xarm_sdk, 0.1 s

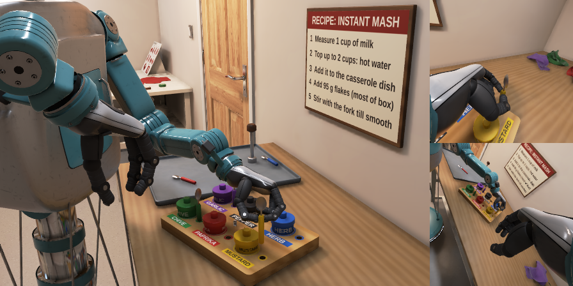R 378 -349 302, 0 0 -100, 50 87 0, 28, tips 15 26 125, 24 68 125, 6 69 125. L 534 -77 112, 16 -73 -66, -97 -23 1, 1, tips 18 -35 107, 19 -57 108, 7 -44 65. Base. Camera 632 -823 530, -23 92 -31, 97 23 -5
right.set_servo_cartesian([378.0, -348.7, 302.0, 179.8, -0.2, 150.2])
right.set_gripper_position(245)
right.move_thumb(15.1, 25.5, 124.6)
right.move_index(24.3, 67.7, 124.9)
right.move_middle(5.9, 68.8, 125.2)
left.set_servo_cartesian([533.6, -77.3, 112.1, 178.9, -48.4, -75.9])
left.set_gripper_position(8)
left.move_thumb(17.6, -34.6, 106.8)
left.move_index(18.9, -57.0, 107.7)
left.move_middle(6.5, -44.1, 64.8)
base.move(0.0, 0.0, 0.0)

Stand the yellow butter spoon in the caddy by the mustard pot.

right.set_servo_cartesian([378.0, -348.5, 302.0, 179.8, -0.2, 150.2])
right.move_thumb(14.9, 25.4, 124.6)
left.set_servo_cartesian([535.2, -78.3, 88.9, 180.3, -49.6, -70.3])
left.set_gripper_position(2)
left.move_thumb(17.8, -38.3, 105.4)
left.move_index(19.5, -53.2, 105.7)
